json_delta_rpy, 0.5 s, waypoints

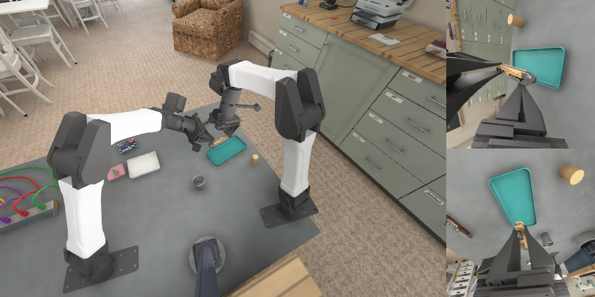R 376 -181 100, -16 27 -95, -94 -32 6, 15. L 372 -115 84, 2 -79 -61, -6 60 -79, 0. Camera -88 -21 638, 59 -17 -79, -28 -96 0

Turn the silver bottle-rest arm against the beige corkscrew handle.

{"right": {"position": {"x": 9.6, "y": -5.4, "z": -26.6}, "rotation": {"roll": 3.3, "pitch": -3.2, "yaw": 2.3}, "grip": 0.07}, "left": {"position": {"x": 11.2, "y": 55.7, "z": 12.0}, "rotation": {"roll": 1.7, "pitch": 1.2, "yaw": 6.5}}}
